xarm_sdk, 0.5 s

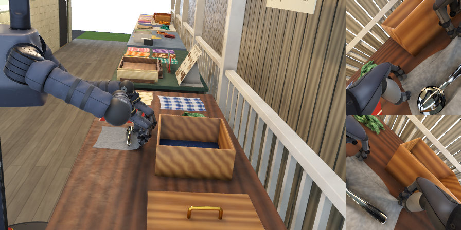R 524 -30 40, 0 0 -100, 98 -18 0, 0, tips 14 40 125, 24 47 125, 7 50 126, -10 43 56, -22 42 51. L 587 159 20, 1 -1 -100, -88 47 -1, 37, tips 15 -21 124, 24 -72 126, 6 -73 125, -10 -40 66, -22 -39 60. Base. Camera 152 -1453 686, 32 89 -33, 95 -31 8
right.set_servo_cartesian([523.6, -30.2, 40.1, -180.0, 0.1, 79.7])
right.set_gripper_position(0)
right.move_thumb(13.8, 39.8, 125.0)
right.move_index(24.1, 47.2, 124.7)
right.move_middle(6.7, 50.3, 125.8)
right.move_ring(-10.3, 42.7, 55.8)
right.move_little(-21.9, 41.9, 50.7)
left.set_servo_cartesian([586.5, 159.4, 19.6, -179.2, -0.5, -117.8])
left.set_gripper_position(324)
left.move_thumb(15.0, -21.1, 124.4)
left.move_index(23.5, -72.3, 125.7)
left.move_middle(6.2, -72.9, 125.3)
left.move_ring(-10.0, -40.1, 66.0)
left.move_little(-21.7, -39.2, 59.6)
base.move(0.0, 0.0, 0.0)

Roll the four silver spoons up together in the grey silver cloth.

right.set_servo_cartesian([523.6, -30.3, 40.1, -180.0, 0.1, 79.7])
right.move_thumb(21.6, 85.6, 96.9)
right.move_index(15.6, 26.1, 113.4)
right.move_middle(3.2, 28.3, 111.5)
right.move_ring(-10.5, 43.0, 55.7)
right.move_little(-21.4, 41.5, 50.9)
left.set_servo_cartesian([587.2, 159.7, 14.9, -179.2, -0.5, -117.8])
left.set_gripper_position(327)
left.move_thumb(15.2, -20.9, 124.5)
left.move_index(22.8, -71.8, 125.4)
left.move_middle(6.2, -73.0, 125.3)
left.move_ring(-9.9, -40.2, 66.7)
left.move_little(-20.9, -39.2, 60.4)
base.move(0.1, 0.0, 0.0)
